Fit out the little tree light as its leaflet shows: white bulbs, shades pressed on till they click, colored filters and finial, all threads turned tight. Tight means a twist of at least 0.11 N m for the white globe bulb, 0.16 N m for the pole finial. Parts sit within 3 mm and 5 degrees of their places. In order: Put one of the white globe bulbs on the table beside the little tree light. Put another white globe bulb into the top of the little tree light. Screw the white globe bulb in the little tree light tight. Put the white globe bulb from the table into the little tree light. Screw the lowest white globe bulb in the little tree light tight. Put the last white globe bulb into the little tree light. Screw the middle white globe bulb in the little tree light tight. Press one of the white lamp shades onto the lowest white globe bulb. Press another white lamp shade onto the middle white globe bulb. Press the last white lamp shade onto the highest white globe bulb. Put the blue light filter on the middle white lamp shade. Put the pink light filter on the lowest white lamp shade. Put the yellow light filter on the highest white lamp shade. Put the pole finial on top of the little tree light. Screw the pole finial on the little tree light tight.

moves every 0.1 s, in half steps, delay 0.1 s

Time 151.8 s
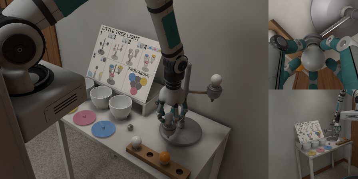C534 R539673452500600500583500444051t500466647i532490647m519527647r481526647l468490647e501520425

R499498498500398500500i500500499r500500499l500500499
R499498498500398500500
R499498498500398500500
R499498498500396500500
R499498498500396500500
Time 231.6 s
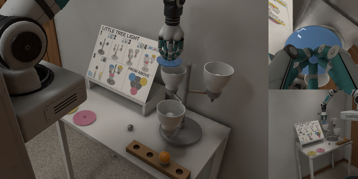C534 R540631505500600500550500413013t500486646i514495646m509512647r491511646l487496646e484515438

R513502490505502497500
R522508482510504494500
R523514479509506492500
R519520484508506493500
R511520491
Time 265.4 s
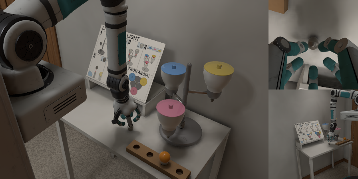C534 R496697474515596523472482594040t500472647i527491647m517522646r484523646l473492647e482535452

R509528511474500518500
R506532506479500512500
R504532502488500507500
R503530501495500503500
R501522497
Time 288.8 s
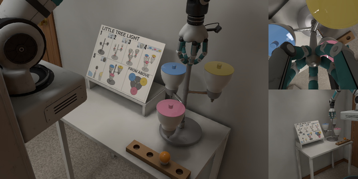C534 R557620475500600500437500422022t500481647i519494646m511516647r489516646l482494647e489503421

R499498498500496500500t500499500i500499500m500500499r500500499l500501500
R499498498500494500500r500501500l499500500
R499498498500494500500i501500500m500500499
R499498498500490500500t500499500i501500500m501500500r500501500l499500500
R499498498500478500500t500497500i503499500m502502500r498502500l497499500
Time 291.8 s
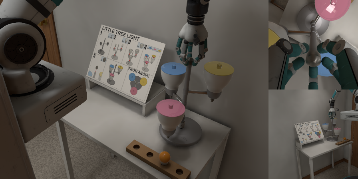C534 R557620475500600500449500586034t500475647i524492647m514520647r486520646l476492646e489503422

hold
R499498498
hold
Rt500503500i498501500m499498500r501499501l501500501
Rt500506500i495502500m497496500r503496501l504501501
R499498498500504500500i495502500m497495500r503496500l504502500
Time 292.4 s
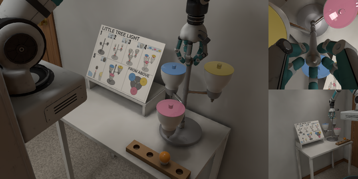C534 R557620475500600499423500563033t500475647i523492647m514520647r486520647l476492646e489503422

Rt500506500i494502500m497495500r504495500l506502500
R499498498502506499500t500502499i494502499m496495499r504494499l506502499
R499498498502512499500t500501499i499500499m499499499r501499499
R499500498500522500500t500506497i493502496m495494496r504494496l505502497
R499500498500552500500t500512495i486505492m491489492r508488492l512504493
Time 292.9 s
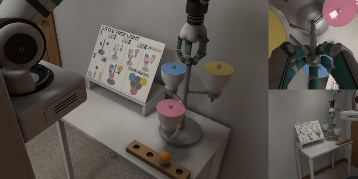C534 R557620475500600500426500568024t500479647i519493648m512516648r489516648l481494648e489503421

R499498498500584500500t500513494i484506491m490487491r509486491l514504491
R499498498500600500500i483506491m489487491l515504492
R499498498500602500500t500513493i482507490m489485490r510484490l516504491
R499498498500602500500t500514493i481507489m488483489r511483489l518505490
R499498498502602499500t500515492i480508488m487483488r512482488l519505489
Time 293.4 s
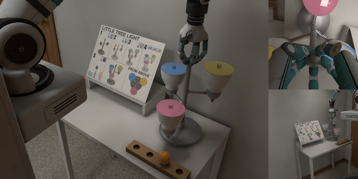C534 R557620475500600499493501600022t500481647i518494647m511515647r489516647l482494646e489503422

R499498498502602499500
R499498498500602500500r511482488
R499498498500602500500
R499498498502604499500
R499498498502604499500
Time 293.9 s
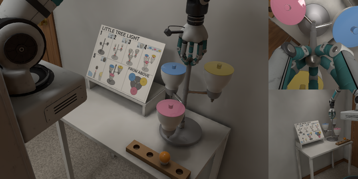C534 R557620475500600499573500569021t500481647i518494647m511515647r489515647l482494646e489503422

R499498498500602500500
R499498498500602500500
R499498498500602500500
R499498498502602499500
R499498498502602499500
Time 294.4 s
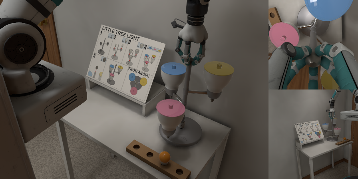C534 R557620475500600500595500467021t500482647i518494647m511515647r489515647l482494646e489503422

R499498498500602500500i481508488m489482488l518506489
R499498498500598500500
R499498498500582500500
R499496498500564500500t500513493i484508490m490485490r509484490l516505491
R499496498500558500500t500511495i486508492m490487492r507485492l514503493
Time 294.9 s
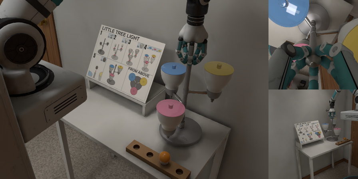C534 R557620475500600500532500405021t500482647i518493647m512515647r490516647l482495646e489503421

R499498498500556500500t500513493i484510490m488487490r507483490l516502491
R499498498500556500500t500514492i482511488m485485488r507480488l518501490
R499498498500554500500t500515492i482512488m483486488r506478488l519499490
R499496498500540500500i483513489r505477488l520497490
R499496498499526498500i484514489m482489489r504477488l521495489
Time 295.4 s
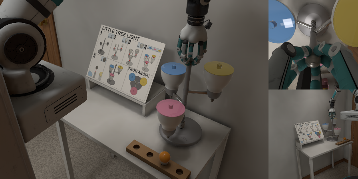C534 R557621475500600500480500402022t500482647i516492646m514512646r493518646l481499646e489503421

R497496499499520498500
R497496499500520500500i485516489m481490489r503476488l522493489
R499496498500520500500
R499498498500494500500i485517489m479491489r502475487l522491489
Ri486518489m478492489r502475487l522490489
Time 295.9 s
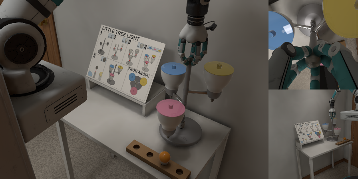C534 R557621475500600500462500407021t500482647i516492646m515511646r492518647l481499646e489503422

hold
Rt501515492m478493489l523491488
hold
Rt500509495i490509494m489493494r504486493l513499494
Rt500502499i498501499m498499499r501497499l503500499
R497496499t500499500i500499500m501500500r500501500l500501500
Ri501500500m500501500l499500500
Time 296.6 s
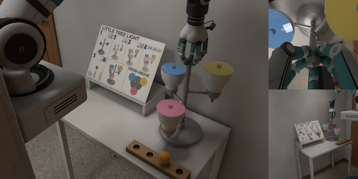C534 R557620475500600500467500406023t500481647i518494647m515512647r489517647l480497646e489503422

Rt500499500l499499500
Ri501500499m499501499r499500499
Rt500496499i503499499m501504499r497502499l496498499
Rt500493499i508498499m502509499r494505499l493496499
Rt500490500i511497500m504513499r493508500l491495500
Rt500489500i512496500m505512500r493509500l489494500
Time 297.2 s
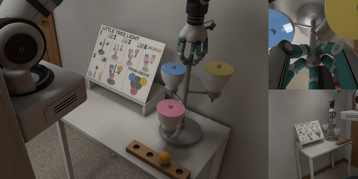C534 R557620475500600500466500406031t500477646i521493646m516516646r487520646l476495646e489503422

Rt500489500i511496501m506511501r493509500l489495501
Rt500489500i511496501m506509501r493509500l488495501
Rt500488500i511497500m506510500r493509500l488496500
Rt500488500i512496500m506510500r493510500l488496500
Rt500488500i512496500m507510500r493510500l488496500
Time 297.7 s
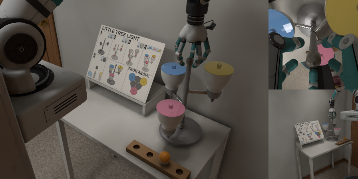C534 R557620475500600500466500406061t500462647i536488647m523531646r478531646l462488647e489503422

Rt500491500i510497500m506508500r494508500
Ri506498500l496498500
hold
hold
hold
R498494497
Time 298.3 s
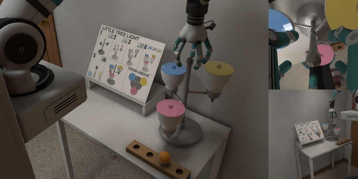C534 R557620475500600500466500406090t500447647i550484647m531543646r469543646l450484647e489503422

R498486497
R498478497502500499500
R494470494502496496500
R486462488505490492500
R473458479510480485500
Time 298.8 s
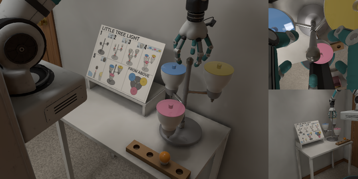C534 R556616474501600500467501405090t500447647i550484647m531543646r469543646l450484647e487500420

R462464467513470478500
R448474456516462472500
R441484452517458466500
R436492447516456460500
R436498447512456458500
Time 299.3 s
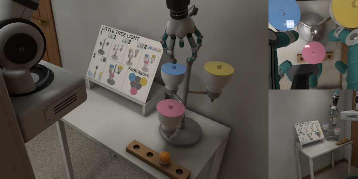C534 R547608467519597514494515401090t500447647i550484647m531543646r469543646l450484647e470483407

R445502454510462462500
R454502462507470468500
R470502474503480477500
R484500484502488487500
R493500492501496495500
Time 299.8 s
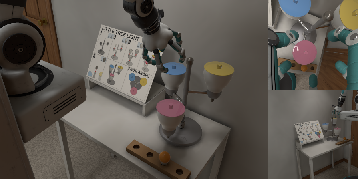C534 R532608456544583534537518409090t500447647i550484647m531543646r469543646l450484647e455476395

R498500497
hold
hold
hold
hold
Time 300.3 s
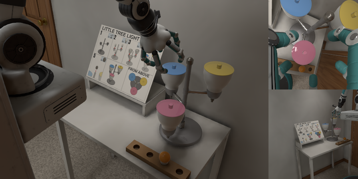C534 R531608455545582536539518410090t500447647i550484647m531543646r469543646l450484647e455475395

hold
hold
hold
hold
hold
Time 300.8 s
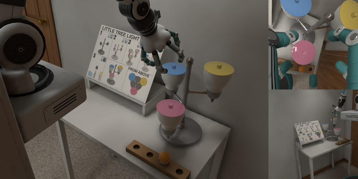C534 R531608455545582535539518410090t500447647i550484647m531543646r469543646l450484647e455475395

done
